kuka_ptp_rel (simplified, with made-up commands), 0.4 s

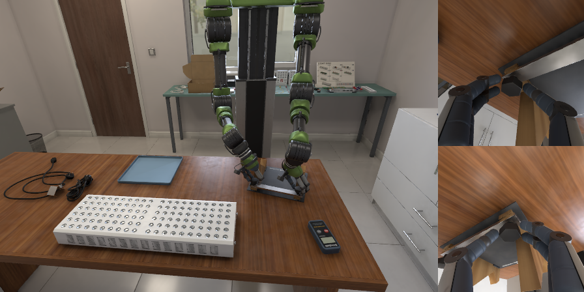R joints -7 5 83 37 -65 144, 497 -71 56, -21 23 -95, -75 -66 1, 37, tips 0 -30 145, 12 23 146, -12 25 147. L joints -15 37 36 11 -106 50, 571 117 55, -1 34 -94, -88 -46 -16, 37, tips 0 29 145, 12 -25 146, -12 -26 147. Torso joints 697. Base. Camera 1424 -205 704, -89 -2 -45, -1 100 -3

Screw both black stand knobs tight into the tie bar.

R: PTP_REL {A1 -3.32, A2 11.69, A3 -15.93, A4 0.03, A5 -23.71, A6 -32.69}
R: GRIP(39.7)
R: SET_thumb({thumb_x 0.0, thumb_y 2.1, thumb_z 0.5})
L: PTP_REL {A1 5.81, A2 -3.29, A3 6.05, A4 15.21, A5 12.94, A6 35.29}
L: GRIP(40.6)
